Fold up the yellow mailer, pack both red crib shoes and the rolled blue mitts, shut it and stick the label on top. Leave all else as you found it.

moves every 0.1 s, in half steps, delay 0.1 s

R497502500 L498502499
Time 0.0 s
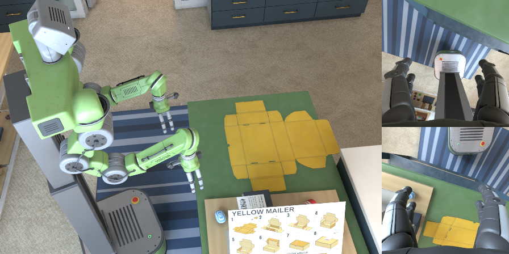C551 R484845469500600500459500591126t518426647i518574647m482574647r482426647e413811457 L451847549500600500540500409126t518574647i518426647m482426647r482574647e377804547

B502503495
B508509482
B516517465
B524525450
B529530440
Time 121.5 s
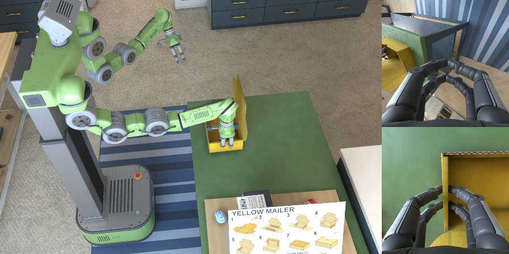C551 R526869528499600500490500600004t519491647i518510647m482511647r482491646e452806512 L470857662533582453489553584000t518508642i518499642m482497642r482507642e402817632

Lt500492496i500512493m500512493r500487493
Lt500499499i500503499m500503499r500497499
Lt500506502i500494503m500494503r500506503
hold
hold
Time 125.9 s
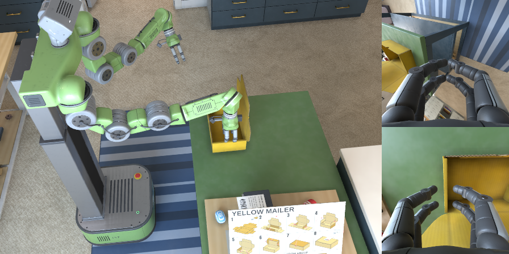C551 R528855528500600500491500600030t519477647i518523647m482523646r482477647e453799512 L470857662533582453489553584002t518513644i518495645m482493644r482511645e402817632

Lt500487494i500517490m500517491r500483491
Lt500476486i500532477m500532478r500468478
Lt500476485i500532475m500532476r500467476
Lt500484491i500523485m500523485r500476486
Lt500491495i500514492m500514492r500485492
Lt500498499i500505498m500504498r500495498
Lt500505502i500495503m500495503r500505502
Lt500505502i500494503m500494503
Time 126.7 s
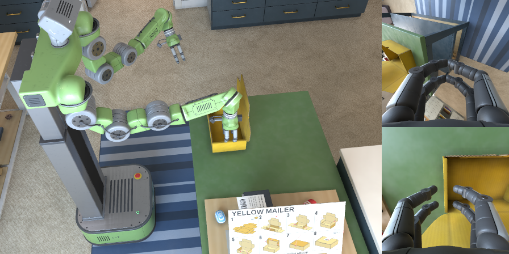C551 R528855528500600500491500600030t519477647i518523647m482523646r482477647e453799512 L470857662533582453489553584000t518510643i518499642m482497642r482508642e402817632

Lr500504502
Lt500493498i500508496m500508496r500491497
Lt500480491i500526484m500526484r500474486
Lt500472484i500536472m500536473r500464474
Lt500480488i500527480m500528480r500472481
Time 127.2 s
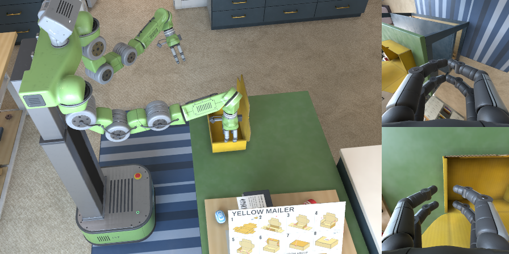C551 R528855528500600500491500600030t519477647i518523647m482523646r482477647e453799512 L470857662533582453489553584000t518509643i518499643m482497642r482507642e402817632

Lt500487493i500519488m500519489r500481489
Lt500494497i500510495m500510495r500490495
Lt500501500i500501500m500501500r500499500
Lt500505501i500495502m500495502r500505502
Lt500504501i500495502m500495502
hold
Lt500491496i500512494m500512494r500487494
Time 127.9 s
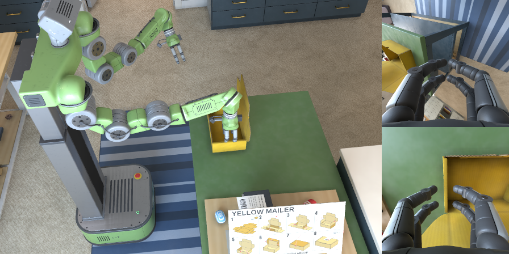C551 R528855528500600500491500600030t519477647i518523647m482523646r482477647e453799512 L470857662533582453489553584003t518514644i518494645m482492644r482511644e402817632

Lt500478489i500528481m500528482r500471483
Lt500473485i500535473m500535474r500465476
Lt500481490i500526482m500527482r500474483
Lt500488494i500518489m500518490r500482490
Lt500495498i500509496m500509496r500492497
Lt500503501i500499501m500499501r500501501
Lt500505501i500495502m500495502r500505502
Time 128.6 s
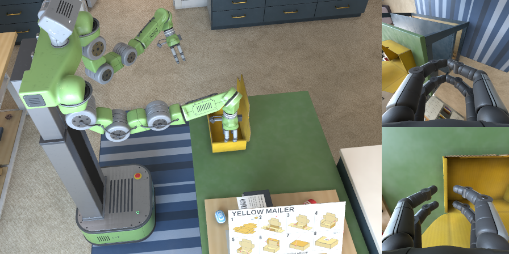C551 R528855528500600500491500600030t519477647i518523647m482523646r482477647e453799512 L470857662533582453489553584000t518510644i518498643m482496643r482508643e402817632

Lt500504501
Lt500499499i500502499m500502499r500498499
Lt500485493i500520488m500520488r500480489
Lt500474485i500534475m500534476r500466477
Lt500478487i500530478m500530478
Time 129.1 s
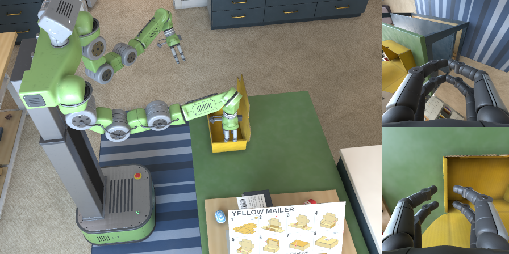C551 R528855528500600500491500600030t519477647i518523647m482523646r482477647e453799512 L470857662533582453489553584000t518509643i518498642m482496642r482507642e402817632

Lt500485492i500521486m500521486r500478487
Lt500492496i500512493m500512493r500487494
Lt500499500i500503499m500503499r500497499
Lt500505502i500494503m500495503r500506503
Lt500505501m500495502
Lt500504501
Lt500491496i500512493m500512494r500487494
Lt500478489i500529481m500528482r500471482
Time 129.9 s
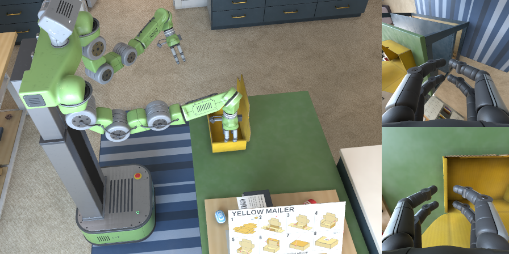C551 R528855528500600500491500600030t519477647i518523647m482523646r482477647e453799512 L470857662533582453489553584004t518514644i518493645m482492644r482512645e402817632

Lt500473484i500535473m500535474r500464474
Lt500481489i500526481m500527482r500473482
Lt500488494i500518489m500518490r500481490
Lt500495498i500509496m500509496r500490496
Lt500502501i500499501m500499501r500500501
Lt500505502i500495503m500494503r500505502
Lm500495502
Lt500500499i500499500m500500499r500500499
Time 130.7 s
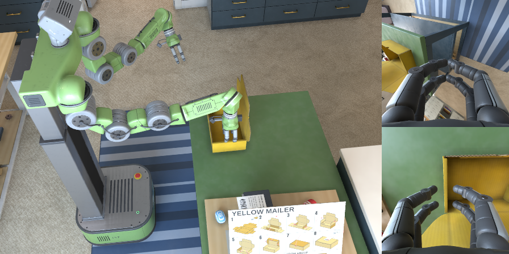C551 R528855528500600500491500600030t519477647i518523647m482523646r482477647e453799512 L470857662533582453489553584001t518512644i518496644m482494644r482510644e402817632

Lt500486493i500518489m500519489r500481490
Lt500475486i500533476m500533477r500467478
Lt500477486i500531476m500531477r500468478
Lt500485492i500522485m500522486r500477486
Lt500492496i500514492m500513493r500486493
Lt500499499i500504498m500503498r500496498
Lt500506502i500495503m500494503r500505503
Li500494503m500494503
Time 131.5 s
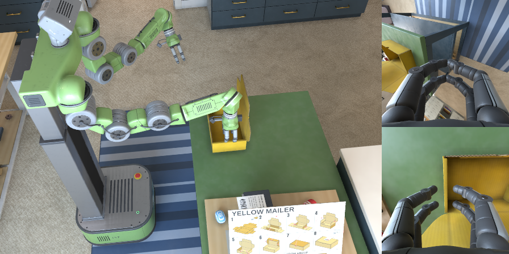C551 R528855528500600500491500600030t519477647i518523647m482523646r482477647e453799512 L470857662533582453489553584000t518510643i518498643m482496642r482508643e402817632

Li500495502
Lt500492497i500510495m500511495r500489495
Lt500479490i500527482m500527483r500473483
Lt500473484i500536472m500536473r500464474
R493500474498512499500t500494500i500505500m500505500r500494500 Lt500479488i500529479m500529479r500471480
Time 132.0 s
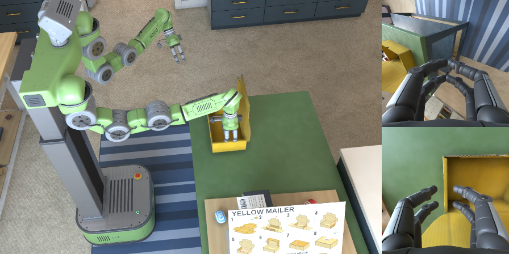C551 R528855528500600500491500600030t519477647i518523647m482523646r482477647e453799512 L470857662533582453489553584000t518509643i518498643m482496642r482507643e402817632

R485500432497534498500t500489500i500511500m500511500r500489500 Lt500486492i500521487m500520487r500479488
R478502399494550498500t500484500i500516500m500515500r500484500 Lt500493497i500512494m500511494r500488494
R476502389494554498500t500486500i500515500m500515500r500485500 Lt500500499i500502499m500502499r500498499
R476502392492554497500m500510500e480512458 Lt500506502i500495503m500495503r500505503
R478502396492554497500e480512461 Lm500495502r500505502
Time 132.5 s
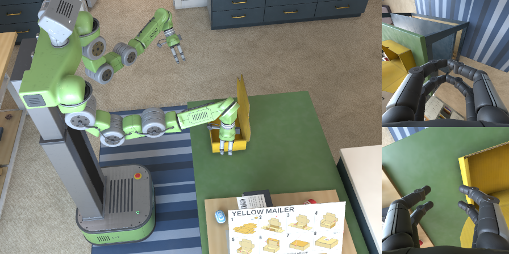C551 R525855509501600496524504597059t519462647i518537647m482537647r482463647e447802504 L470857662533582452489553584000t518509643i518498643m482496642r482508643e402817632

R478502396494556495500 Lm500496502
R479500394492556494500 Lt500489496i500514492m500514493r500486493
R478502393492554494500 Lt500477488i500530479m500530481r500470481
R478502393493552492500 Lt500473484i500535473m500535474r500465475
R476502395495552491500 Lt500482490i500525483m500525483r500474484
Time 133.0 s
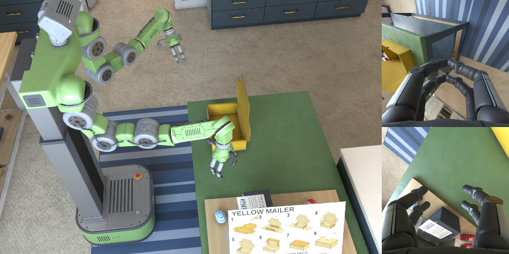C551 R518855477502599488573506568068t519458647i518542647m482542647r482458647e440806491 L470857662533582452489553584000t518509643i518499642m482497642r482507642e402817632

R476502395493554489500 Lt500489494i500516490m500516490r500483491
R479500394493554489500 Lt500496498i500507497m500507497r500492497
R478500396493554489500 Lt500503501i500497502m500497502r500502502
R482500419495540491500 Lt500505501i500495502m500495502r500505502
R490502461497518495500 Lt500504501i500495502
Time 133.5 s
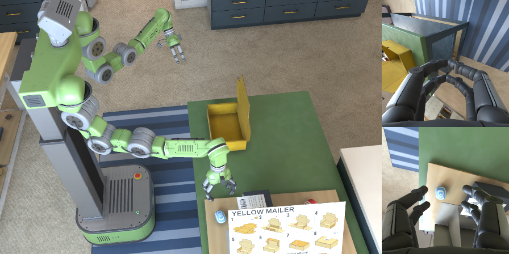C551 R513855451504598482596501528068t519458647i518542647m482542646r482458647e437806483 L470857662533582453489553584000t518510643i518498643m482496643r482508643e402817632

R496500492498504499500 Lt500496499i500505498m500505498r500495498
R499500502 Lt500483493i500522487m500523487r500477488
Lt500473485i500535474m500535475r500464476
Lt500478488i500529479m500529479r500470480
Lt500486492i500520487m500520487r500479488
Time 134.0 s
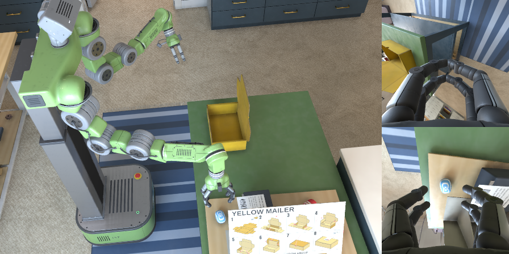C551 R512855446504598480598500520068t519458647i518542647m482542646r482458647e436807481 L470857662533582453489553584000t518508643i518499643m482497642r482507643e402817632

Lt500493496i500511494m500511494r500488494
Lt500500499i500502499m500502499r500498499
Lt500505501i500495502m500495502r500505502
Li500495502
hold
Lt500489495i500515492m500516492r500484492
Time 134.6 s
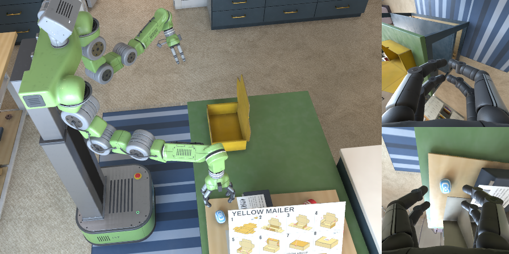C551 R512855446504598480598500520068t519458647i518542647m482542646r482458647e436807481 L470857662533582453489553584002t518513644i518494644m482493644r482511644e402817632

Lt500477488i500531479m500531479r500469480
Lt500474485i500534474m500534474r500466475
Lt500483490i500524483m500524483r500475484
Lt500490495i500515491m500515491r500484492
Lt500497498i500506497m500506497r500494497
Lt500504502i500496502m500496502r500504502
Lt500505502i500495503m500495503r500505503
Lm500496502
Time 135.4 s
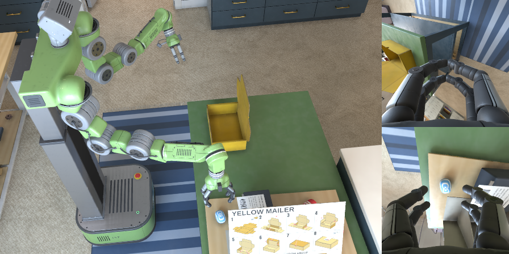C551 R512855446504598480598500520068t519458647i518542647m482542647r482458647e436807481 L470857662533582453489553584000t518510643i518497643m482496643r482508643e402817632

Lt500495498i500507497m500507497r500493497
Lt500482491i500524485m500524485r500475486
Lt500472484i500536472m500536473r500463474
Lt500479487i500529478m500529479r500471480
Lt500486493i500520487m500520488r500480488
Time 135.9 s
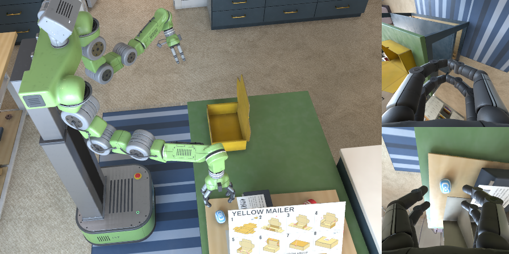C551 R512855446504598480598500520068t519458647i518542647m482542646r482458647e436807481 L470857662533582453489553584000t518508643i518498643m482497642r482507643e402817632

Lt500494496i500511493m500511494r500489494
R498508496 Lt500497498i500507496m500506496r500494496
R501530486500496500500 Lt500504500i500497500m500497500r500501500
R503552477500490500500 Lt500514502i500482504m500483503r500514503
R503562477500490500500 Lt500520503i500473505m500474505r500522504
R502562478500494500500 Lt500516503i500477504m500478504
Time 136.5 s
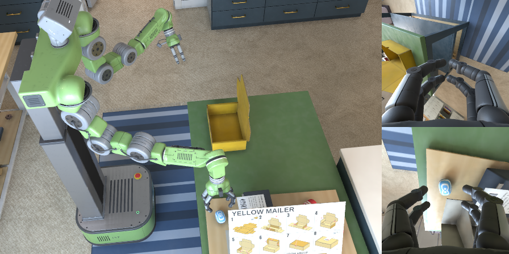C551 R513864442505598480597500525068t519458647i518542647m482542646r482458647e437811479 L470857662533582453489553584021t518521645i518484646m482484645r482518645e402817632

R502558484e503526492 Lt500507501i500487501m500488501r500510501e502492501
R502554488 Lt500500501i500497499m500497500r500502500
R500544490 Lt500498500m500501500r500499500
R499532494 Lt500498500i500501500r500498500
R498518496 Lt500498500i500501500m500502500
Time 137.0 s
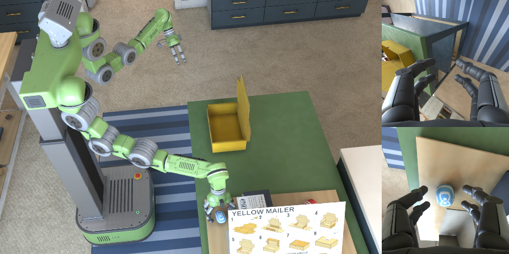C551 R514877439505598480597500526068t519458647i518542647m482542647r482458647e438816478 L470857662533582453489553584038t518527646i518473647m482473646r482527646e402817632

Li500502500m500502500r500498500
hold
Lt500499500
Lm500501500r500499500
Li500501500
Lt500499500m500501500r500499500
Li500501500m500501500
Ri500500499 L498500499
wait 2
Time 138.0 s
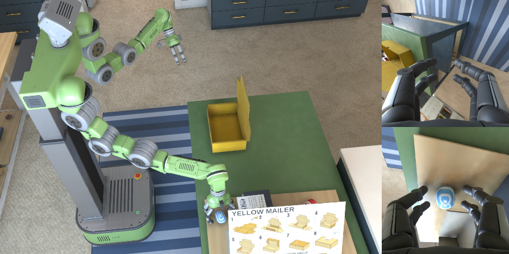C551 R514877439505598480597500526068t519458647i518542646m482542646r482458647e438816478 L470856662533582453489553584033t518524646i518476647m482476646r482524646e402817632

Rt500501500i500499500m500499500r500501500
Rt500505500i500495501m500495500r500505500
hold
Rt500505500i500495500m500495500r500505500
Rt500505500i500495500m500495500r500505500
Rt500505500i500495500m500495500r500505500
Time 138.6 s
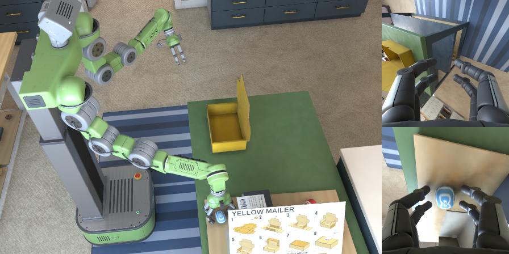C551 R514877439505598480597500526058t519464647i518537647m482537647r482463647e438816478 L470857662533582453489553584032t518524646i518476647m482476646r482524646e402817632

Rt500505500i500495500m500495500r500505500
Rt500505500i500495500m500495500r500505500
Rt500506500i500495500m500495500r500505500
Rt500506500i500495500m500495500r500505500
Rt500506500i500495500m500495500r500505500
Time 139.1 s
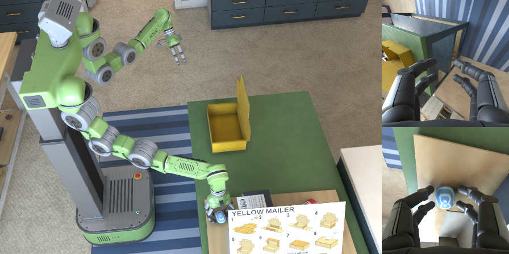C551 R514877439505598480597500526044t519472647i518532647m482530647r482470647e438816478 L470857662533582453489553584032t518524646i518476647m482476646r482524646e402817632

Rt500506500i500495500m500495500r500505500
Rt500506500i500495500m500495500r500505500
Rt500506500i500495500m500495500r500505500
Rt500500499i500495500m500500499r500501500
Ri500495500
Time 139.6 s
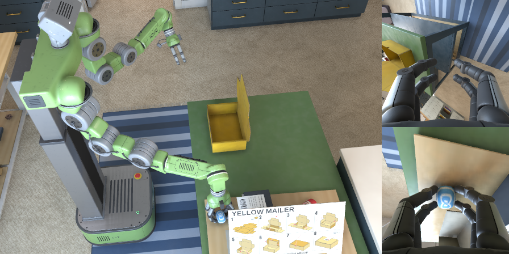C551 R514877439505598480597500526030t519479647i518525647m482526647r482476647e438816478 L470856662533582453489553584032t518524646i518476647m482476646r482524646e402817632

Ri500495500
Ri500494500
Rt500499500m500501500
Rt500503499i500495498m500496499r500506498
Rt500507498i500489496m500490498r500512496
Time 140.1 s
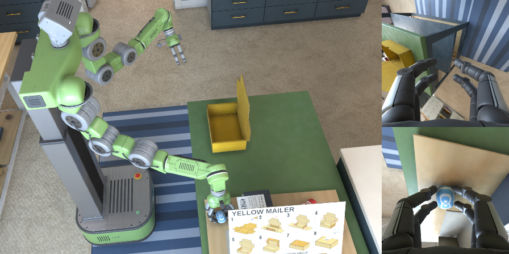C551 R514877439505598480597500526029t519477646i518522647m482526646r482476647e438816478 L470857662533582453489553584032t518524646i518476647m482476646r482524646e402817632

Rt500511497i500485494m500485496r500517495
hold
R500492500i500486495
R500478500t500507498
R498456499r500513496
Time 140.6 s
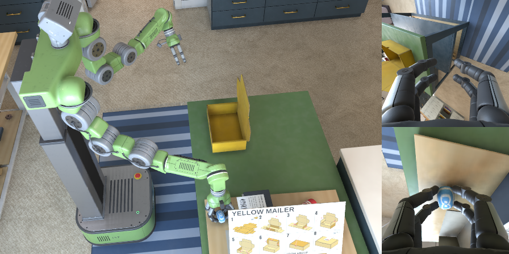C551 R514875439505598480597500526022t519482645i518519646m482523645r482480646e438815478 L470857662533582453489553584032t518524646i518476647m482476646r482524646e402817632

R497436500
R497424500
R497422500
R498442499
R498474499i500489496
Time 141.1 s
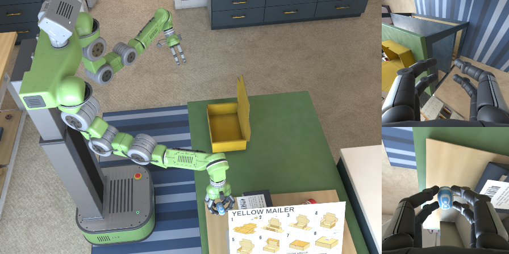C551 R514858439506598480597499526020t519482645i518518645m482521645r482480646e438809478 L470856662533582453489553584032t518524646i518476647m482476646r482524646e402817632

hold
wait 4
R497502500
hold
Ri500489497
hold
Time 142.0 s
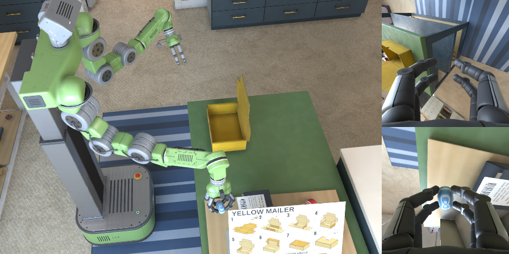C551 R514856439505598480597500526020t519482645i518518645m482521645r482480646e438807477 L470857662533582453489553584032t518524646i518476647m482476646r482524646e402817632

hold
R494500523500494497500
R487500561502488494500
R480500586502486494500
R481498592502486494500
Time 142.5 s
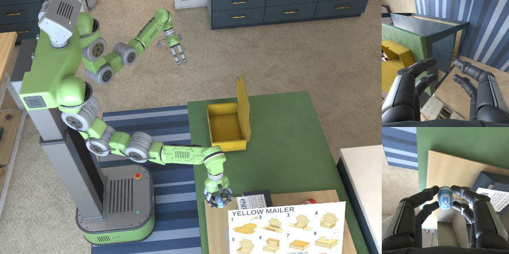C551 R512856450510598481594497533020t519482645i518518646m482521645r482480646e433811483 L470856662533582453489553584032t518524646i518476647m482476646r482524646e402817632

R482498593502484494500i500490496
R482500590502484494500
R482502590502484494500
R482500590503484492500
R482500590503484492500
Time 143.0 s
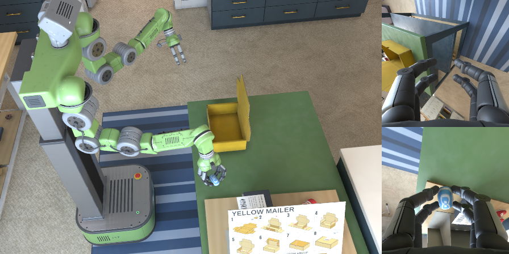C551 R508855476519597485588490546020t519482645i518518646m482521645r482480646e421815493 L470857662533582453489553584032t518524646i518476647m482476646r482524646e402817632

R482500590502484494500
R480500589502484494500i500490497
R480500589501486493500
R486500566501490496500
R493500528501494498500
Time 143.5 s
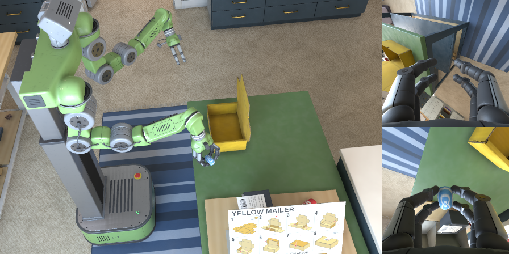C551 R504854498527596488581485557020t519482645i518518646m482521645r482480646e414818499 L470857662533582453489553584032t518524646i518476647m482476646r482524646e402817632

hold
hold
L498500499
hold
R498500499 L498500499
R498490499e503484500 L498490499e502484501
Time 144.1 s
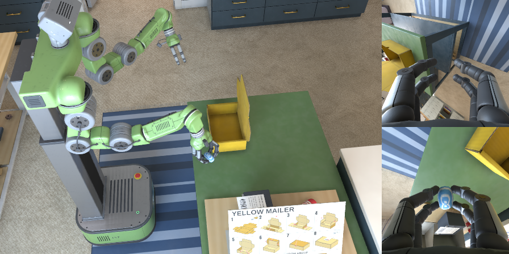C551 R503854500527596489580485558020t519482645i518518646m482521645r482480646e413818500 L470856662533582453489553584032t518524646i518476647m482476646r482524646e402817632

R498474499e503468500 L498474499e502466501
R498462499e503456500 L498460499e502456501
R497464498e503456500 L497462498e502456501
R497474498e503468500 L497474498e502466501
Rt500506497e503484500 L500490497
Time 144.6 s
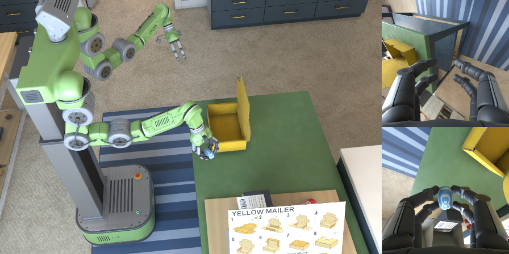C551 R503847500527596489580485558020t519482645i518518646m482521645r482480646e413810500 L470849662533582453489553584032t518524646i518476647m482476646r482524646e402809632

hold
hold
Rt500506498
hold
B500499501
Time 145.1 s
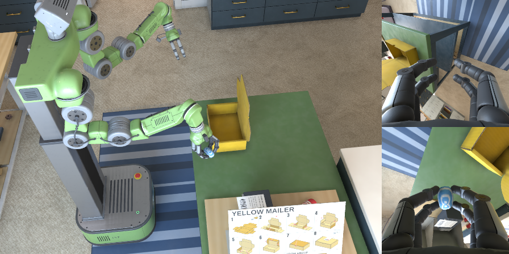C551 R503846500527596489580485558020t519482645i518518646m482521645r482481646e413809500 L470848662533582453489553584032t518524646i518476647m482476646r482524646e402808632

B500496505
B498489513
B497481523
B496473532
B496466540
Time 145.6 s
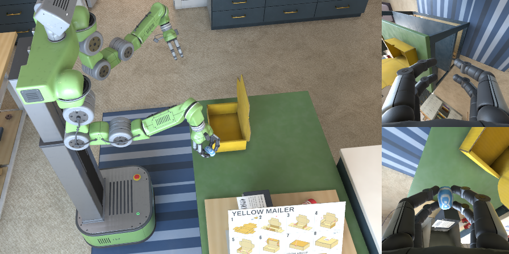C551 R505845502527596489578485561020t519482645i518518646m482521645r482481646e414809498 L465848663534582454486553583032t518524646i518476647m482476646r482524646e399808629

B495460547
B494455555
B494449561
B494444567
B494441572
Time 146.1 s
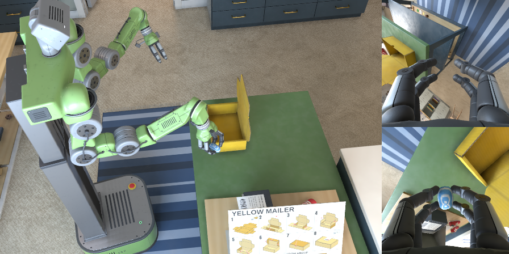C551 R510845507529596495565485575020t519482645i518518646m482521645r482481646e422809486 L441848657543582461470553579032t518524646i518476647m482476646r482524646e382808612

B493438576
L500500497 B493435578
B493433580
B494432581
Ri500490497 B494433581
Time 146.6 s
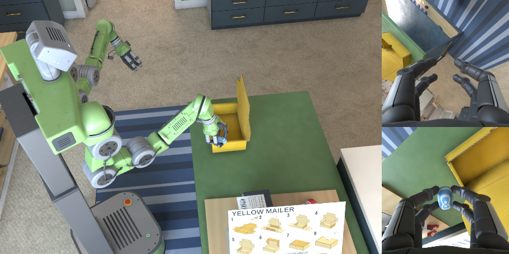C551 R517845517529596503540485590020t519482645i518518646m482521645r482481646e439809472 L407847641552582475449553567032t518524646i518476647m482476646r482524646e364808581

B494434580
B493436577
B494439573
B494443569
B494447565
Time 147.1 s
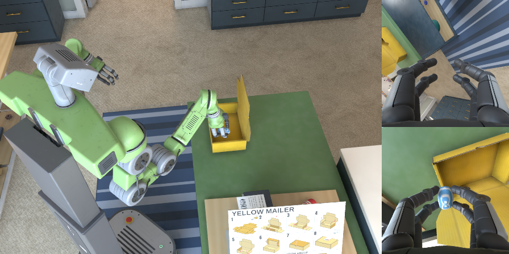C551 R521845529527596512512485598020t519482645i518518646m482521645r482481646e459809464 L379847616557582492431553549032t518524646i518476647m482476646r482524646e355808546

Rm500489496 B494452559
B495458551
B495464543
B496471536
B497478527
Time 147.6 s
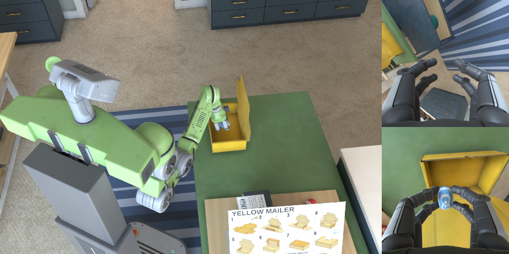C551 R521846539523596517490485598020t519482645i518518646m482521645r482481646e476809461 L364847592557582505422553533032t518524646i518476647m482476646r482524646e356808516

B498485518
B498492509
hold
hold
hold
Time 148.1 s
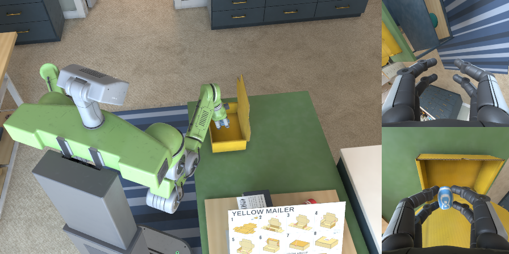C551 R521846541522596519485485598020t519482645i518518646m482521645r482481646e479809461 L361847586557582507420553529032t518524646i518476647m482476646r482524646e357808512

hold
hold
R507504501
R529518528493502502500
R554530558485506503500e543478590 Le500492503
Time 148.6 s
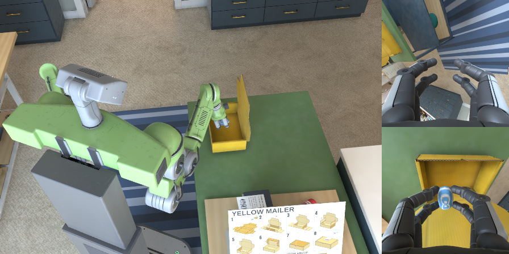C551 R522846542522596518485485598020t519482645i518518646m482521645r482481646e481808465 L361847586557582507420553529032t518524646i518476647m482476646r482524646e357808512

R567536571483508502500
R563542568483506502500
R547552547489504501500
R529564525496502499500
R512570507
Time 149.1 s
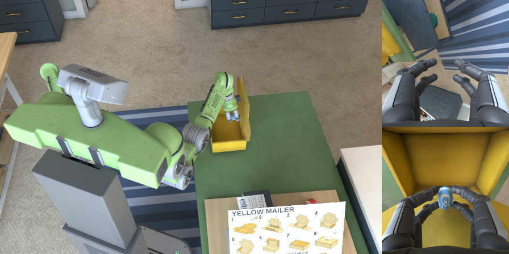C551 R536857557520598502491499600020t519482645i518518646m482521645r482481646e491802485 L361848587557582507420553529032t518524646i518476647m482476646r482524646e357808512

R503570500501500498500
R501570498
R500564500
R500548500r499512496
R501532498r499512496
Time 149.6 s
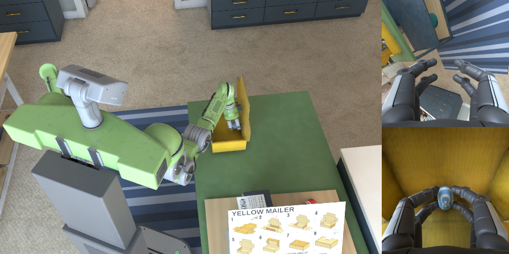C551 R537876559520598501491500600020t519482645i518518646m482521645r482481646e492808488 L361848586557582507420553529032t518524646i518476647m482476646r482524646e357808512

R500516497r499512496
Rr499512496
Rr499512496
Rr499512496
Rt500504499i499493498m500492498r500509497
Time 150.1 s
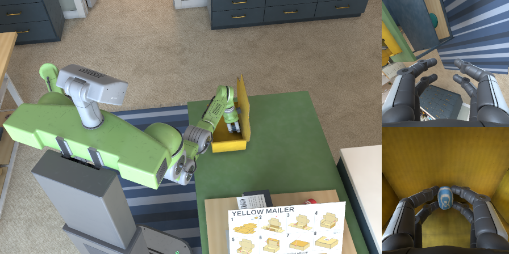C551 R537879559521598502491500600020t519482645i518518646m482521645r482480646e492809487 L361848586557582507420553529032t518524646i518476647m482476646r482524646e357807512

Rt500501499i500498499m500497499r500503499
Rt500499500i500501500m500501500r500499500
Rt500499500i500501500m500501500r500499500
Rt500498500i500501500m500502500r500499500
Rt500498500i500502500m500502500r500498500
Rt500494500i500507500m500506500r500494500
Rt500488501i500515500m500512501r500486500
Rt500483501i500518500m500517501r500483500
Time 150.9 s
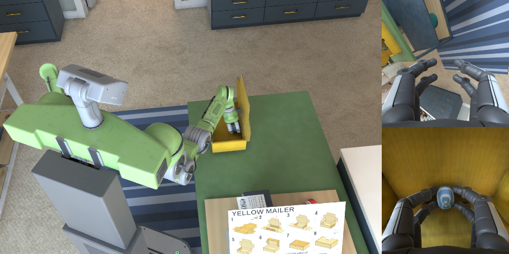C551 R537879559521598502491500600032t519476645i518524646m482527645r482475646e492809487 L361848586557582507420553529032t518524646i518476647m482476646r482524646e357807512

Rt500484501i500515500m500514501r500485500
Rm500508500
Rr500496500
Ri500502500
hold
